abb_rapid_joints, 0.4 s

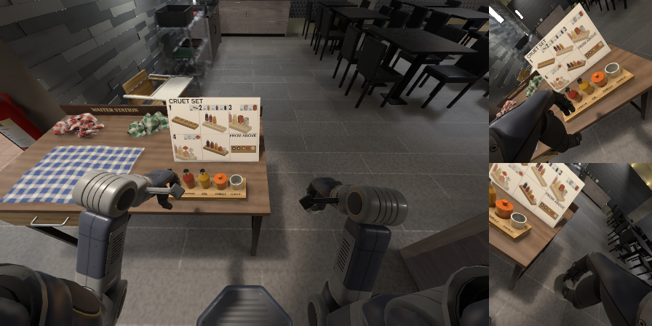R joints -11 9 17 137 2 -108 -6, 373 -209 973, 0 1 -100, 100 1 0, 7, tips 15 34 124, 24 57 126, 6 54 125, -11 43 56, -22 42 51. L joints 59 27 -58 135 22 -110 18, 383 220 992, -1 0 -100, -100 0 1, 40, tips 15 -19 124, 24 -74 126, 7 -75 125, -10 -40 66, -22 -39 60. Torso joints 601. Base. Head 0 49. Camera 110 0 1460, 66 0 -75, 0 -100 0
T_ROB_R: MoveAbsJ [-10.7,8.7,16.8,137.1,2.1,-108.4,-5.6], vmax, fine, tool0;
T_ROB_R: g_MoveTo 6.5;
T_ROB_R: Set_thumb [15.1,34.1,123.9];
T_ROB_R: Set_index [23.6,57.0,125.5];
T_ROB_R: Set_middle [6.1,54.2,125.3];
T_ROB_R: Set_ring [-10.5,42.7,55.9];
T_ROB_R: Set_little [-21.9,41.9,50.6];
T_ROB_L: MoveAbsJ [59.1,27.2,-57.5,135.3,22.0,-109.6,18.0], vmax, fine, tool0;
T_ROB_L: g_MoveTo 40.3;
T_ROB_L: Set_thumb [14.5,-19.1,124.4];
T_ROB_L: Set_index [23.7,-74.1,125.5];
T_ROB_L: Set_middle [6.6,-74.6,125.3];
T_ROB_L: Set_ring [-9.7,-40.1,66.2];
T_ROB_L: Set_little [-21.7,-38.8,59.7];
Set_torso [600.9];
Set_base [0.0,0.0,0.0];
Set_head [0.1,48.7];

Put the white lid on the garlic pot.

T_ROB_R: MoveAbsJ [-10.5,8.6,17.1,137.2,2.5,-108.4,-5.8], vmax, fine, tool0;
T_ROB_R: g_MoveTo 0.0;
T_ROB_R: Set_thumb [16.8,47.1,119.9];
T_ROB_R: Set_index [21.7,48.2,122.5];
T_ROB_R: Set_middle [6.0,50.4,123.8];
T_ROB_R: Set_ring [-10.8,43.0,55.8];
T_ROB_R: Set_little [-21.5,41.9,50.5];
T_ROB_L: MoveAbsJ [58.8,27.3,-57.6,135.5,21.9,-109.9,18.3], vmax, fine, tool0;
T_ROB_L: g_MoveTo 40.2;
T_ROB_L: Set_thumb [14.6,-19.8,124.3];
T_ROB_L: Set_index [23.7,-74.0,125.5];
T_ROB_L: Set_middle [6.7,-74.5,125.3];
T_ROB_L: Set_ring [-9.8,-40.1,65.8];
T_ROB_L: Set_little [-21.1,-39.3,59.5];
Set_base [29.1,99.4,0.0];
Set_head [0.2,48.7];
